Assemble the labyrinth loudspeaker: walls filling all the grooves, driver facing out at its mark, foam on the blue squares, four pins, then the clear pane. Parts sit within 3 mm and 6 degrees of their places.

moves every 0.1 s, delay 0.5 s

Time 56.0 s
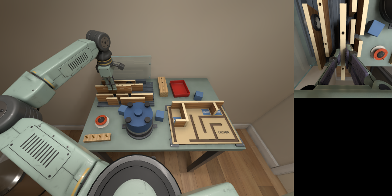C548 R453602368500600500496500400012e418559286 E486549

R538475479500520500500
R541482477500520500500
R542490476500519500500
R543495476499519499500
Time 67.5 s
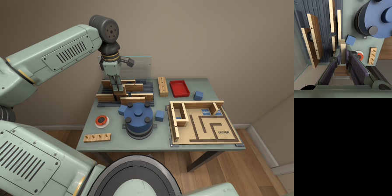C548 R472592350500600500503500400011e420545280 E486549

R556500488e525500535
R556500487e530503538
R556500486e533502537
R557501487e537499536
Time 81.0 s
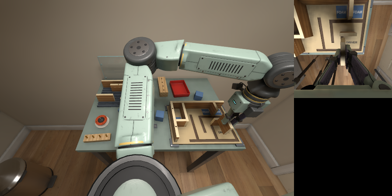C548 R584609312500600500600500502011e497549334 E486549

hold
hold
hold
hold
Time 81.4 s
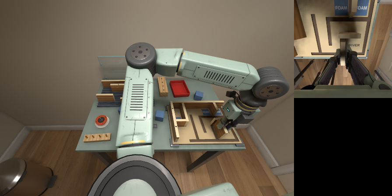C548 R584615313500600500600500502011e497552335 E486549

hold
R498504502
R496508504
R496509503
R498505501
R499502500500500501500
hold
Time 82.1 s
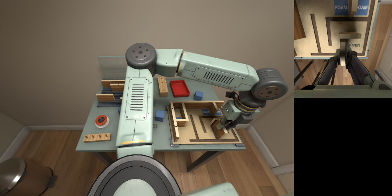C548 R584616313500600500600500502011e496552335 E486549

R498500500
R498500500
R499501500
R500503500500500500500
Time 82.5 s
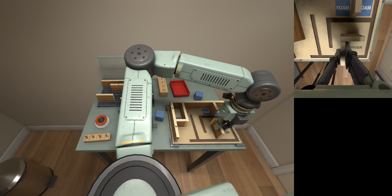C548 R583618314500600500600500502011e495553335 E486549

R500504500
R500505500
hold
hold
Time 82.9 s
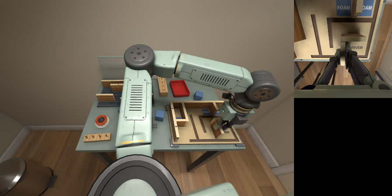C548 R583618314500600500600500502011e495553335 E486549

R500501500500500500510
R500501500500500500505
hold
hold
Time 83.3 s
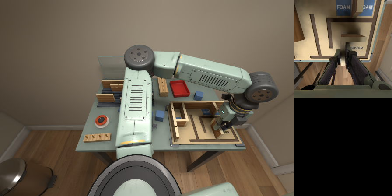C548 R583619314500600500600500502011e495554335 E486549

R500499500
R500493500
R500485500500499500500
R499471501500496500500
R495460502500493500500
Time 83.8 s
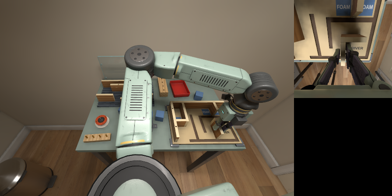C548 R583619314500600500600500502016e495554335 E486549

R485455507500487500500e482480493
R473456512500483500500
R462464516500481500500
R454469520500479501500
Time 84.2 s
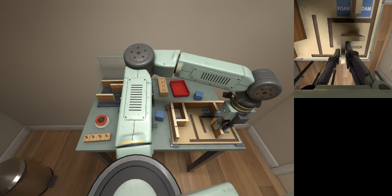C548 R582613314500600500600500504016e495551334 E486549

R450477521499479501500
R449482523499480501500
R448486523500480500500e450500480
R449488523500480501500e454502479
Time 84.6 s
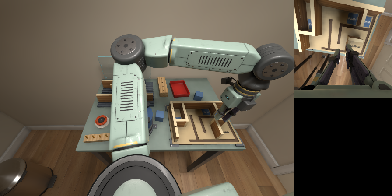C548 R570595319500600500596500529016e483543331 E486549

R448491523500480501500
R446493525500480501500
R447496524500480500500
R448499524500480500500
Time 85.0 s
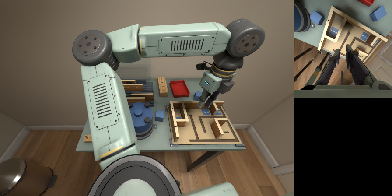C548 R552588326500600500585500552016e462540322 E486549

R447502523500480501500e467508474
R446505523500480501500
R446509523500479501500
R447513522500479501500
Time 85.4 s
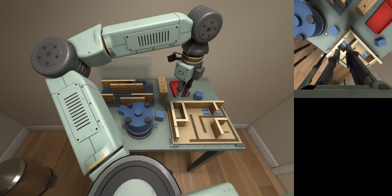C548 R530584336501600500567500574016e445541311 E486549

R450517521500480501500
R451523520501480501500
R456530518501481500500e482518483
R462535514501481500500
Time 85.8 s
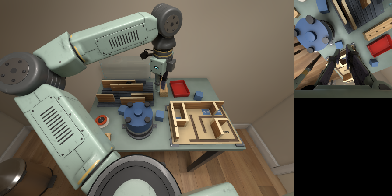C548 R505587346501600499540500592016e432544300 E486549

R475536510500484500500
R486533505500487501500
R495524502501493501500
R499516501
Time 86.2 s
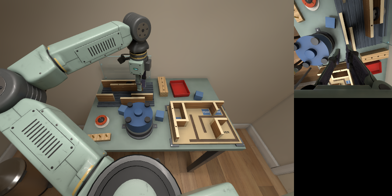C548 R488595353500600500516500599016e423549291 E486549

R500507500500499500500
hold
R500500500500500500500
hold
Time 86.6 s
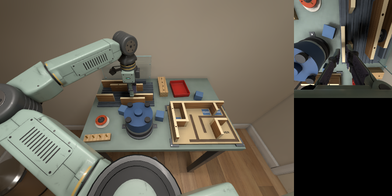C548 R480609355500600500497500600016e420555288 E486549

hold
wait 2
R500502500
R500504500
R500507500
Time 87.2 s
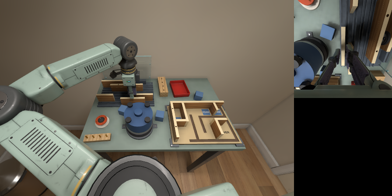C548 R481611355500600500497500600016e420556288 E486549

R500510500
R499515500
R499518500
R500516500
R500510500
R501505500
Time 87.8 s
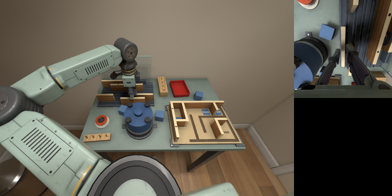C548 R481613355500600500497500600016e420557289 E486549

R500501500
hold
R500500500500500500484
R500500500
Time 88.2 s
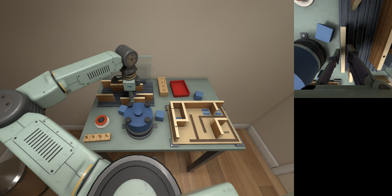C548 R480619355500600500497500600016e419560289 E486549

hold
hold
hold
hold
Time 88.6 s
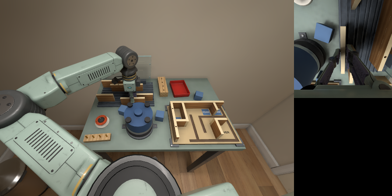C548 R480619355500600500497500600015e419560289 E486549

hold
hold
R500494500
R500486500
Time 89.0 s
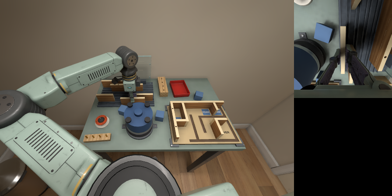C548 R480620355500600500497500600012e419560289 E486549

R500472500500501500500e502490499
R501461500500503500500e504485500
R507455497500509500500e506482502
R514456494500516500500
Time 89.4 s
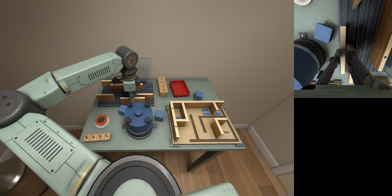C548 R480618355500600500497500600011e419559289 E486549

R522462489500520500500
R529468487499520500500
R533474485499519500500
R536478484500519500500
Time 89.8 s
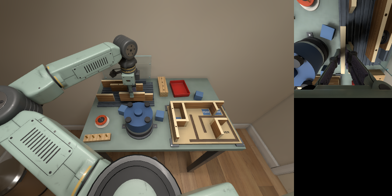C548 R481605355500600500502500600011e421554289 E486549

R538481483500520500500
R539485482500519500500e517494520
R541489481500520500500
R542492481500520499500
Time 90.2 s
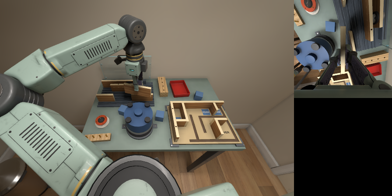C548 R492591350500600500530500596011e425548293 E486549

R543495481499520499500
R543498480499519500500
R542503481500519500500
R542506481500520499500
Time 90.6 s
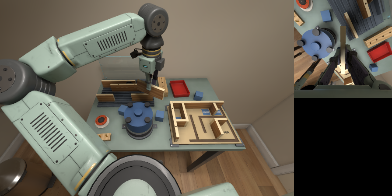C548 R508585343499600501555500584011e432545300 E486549

R541509481500520499500e529504524
R541512481500520500500e531506525
R540517482500519500500
R537520484500519500500
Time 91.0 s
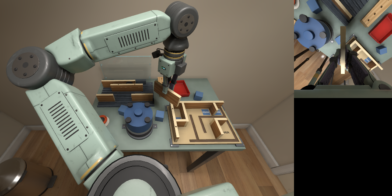C548 R526584335499600500576500565011e442542310 E486549

R535525484499519499500
R532529485499519499500
R526533488500519499500
R519535492501518499500
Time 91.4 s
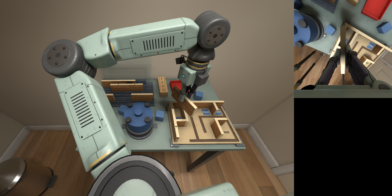C548 R545590327499600500592501539011e455543320 E486549

R511535495500513499500
R504532498500507500500e504519507
R500522500500503500500
R499515500
